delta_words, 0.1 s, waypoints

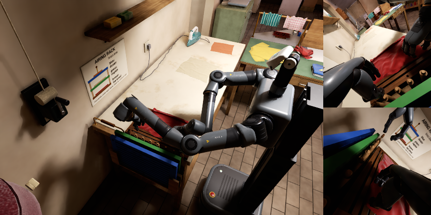R 91 987 748, 6 99 9, -85 0 53, 40, tips 17 18 124, 26 75 125, 6 75 124, -15 75 121. L -123 885 777, 1 100 0, -44 0 -90, 30, tips 17 -23 123, 26 -69 124, 6 -71 125, -15 -70 121. Base. Camera 1885, 0 69 73, 100 0 0

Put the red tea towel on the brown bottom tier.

R near 1 tipaway 0 open 1t500500500i500501500m500501500r500500500 L tipaway 0 open 1t500501500i500500500m500500500r500500500
